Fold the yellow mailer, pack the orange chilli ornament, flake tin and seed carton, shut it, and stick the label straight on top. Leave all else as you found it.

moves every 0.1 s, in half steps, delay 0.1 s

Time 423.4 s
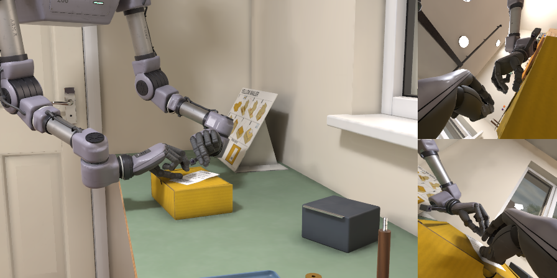C509 R481573566577557528554418519010t515535624i522560625m505560625r489540566l473537560e374522580 L496569573512543410541580544000t515459624i521449626m505450625r488459561l473462555e452521668

Rt496477503 L498502501e495520510
hold
hold
hold
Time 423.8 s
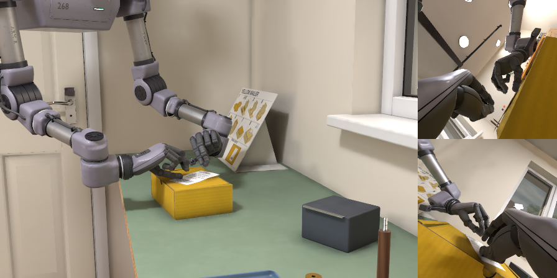C509 R480573566577557528554418519010t515535625i522560625m505560625r489540566l473537560e372526583 L496569574512543410541580544000t515459624i521449626m505450625r488459561l473462555e450526671

hold
R496518500 L507498496502502499500
R494520501 L513494494502506496500t500501500i500499500m500497501r500500501l500500501
R496520500t497476502 L517492494502508496500t500509500i501488501m500488501r500501503l500501503
L517494494505508497500t500515501i502483501m500482501r500501505l500501504
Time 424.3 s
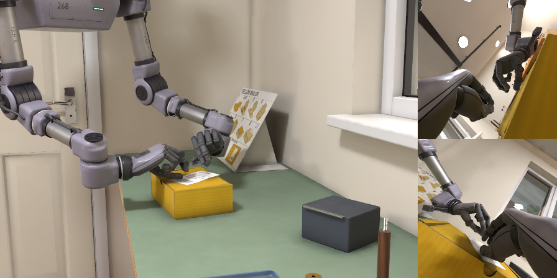C509 R480574566578557528554418519008t515537624i522560625m505560625r489540566l473537560e372526582 L497568573511543410543579543000t515460624i521449626m505450625r488459561l473462555e451525670

Rt497473502 L517494494505508497500t500514500m500484500l500501504
R497514502 L517494494502508496500t500509500i501491499
Rt496471502 L517494494502508496500
Rt496471502 L515496493504508495500
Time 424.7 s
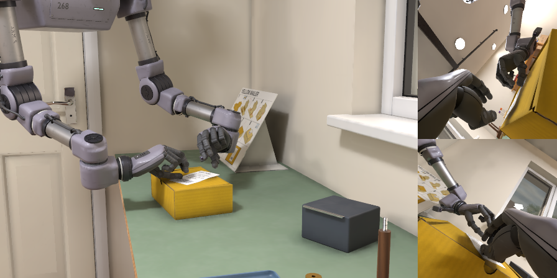C509 R480574566577557528554418519006t515538623i522560625m505560625r489540566l473537560e372526582 L501567572507545411548577543027t515474624i522432626m505432625r489460566l473463559e456525668

L515502493
Rt496471503 L516512495503504498500
Rt497472503 L516522495
L514532496
